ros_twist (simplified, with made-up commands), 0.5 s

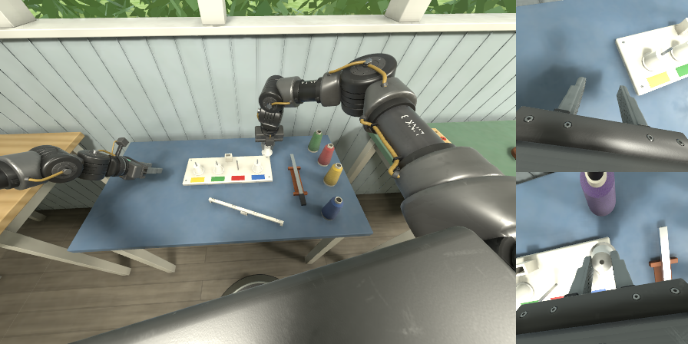R 662 -199 103, 25 -5 -97, -20 -98 0, 28. L 665 287 93, 48 -43 -76, -66 -75 0, 50. Base. Head -14 52. Camera 123 -18 640, 60 -15 -79, -25 -97 0

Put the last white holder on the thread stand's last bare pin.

right_twist: {linear: {x: -0.034, y: 0.204, z: 0.066}, angular: {x: 0.00, y: 0.00, z: 0.00}}
right_gripper: {position: 0.016}
left_twist: {linear: {x: 0.000, y: 0.000, z: 0.000}, angular: {x: 0.00, y: 0.00, z: 0.00}}
left_gripper: {position: 0.050}
cmd_vel: {linear: {x: 0.000, y: 0.000}, angular: {z: 0.000}}
head: {pan: 0.00, tilt: 0.00}
